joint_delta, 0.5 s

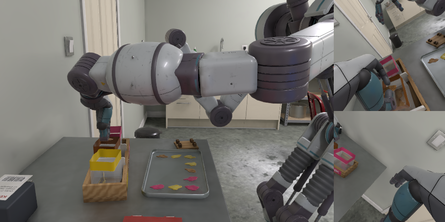R joints 52 8 -5 125 8 -115 9, 667 -189 209, 0 0 -100, 100 0 0, 119, tips 21 -14 152, 30 130 154, 6 130 155. L joints 98 41 -78 71 112 -68 -64, 827 194 118, 0 -2 -100, -7 100 -2, 5, tips 24 -38 133, 27 -73 136, 9 -55 81. Torso joints 463. Base. Camera 713 1006 418, -10 -96 -26, -99 10 0

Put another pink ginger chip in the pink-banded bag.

R500500499501499499500500 L498523504537495505520516t500511501i498487500m500501510 B500500500
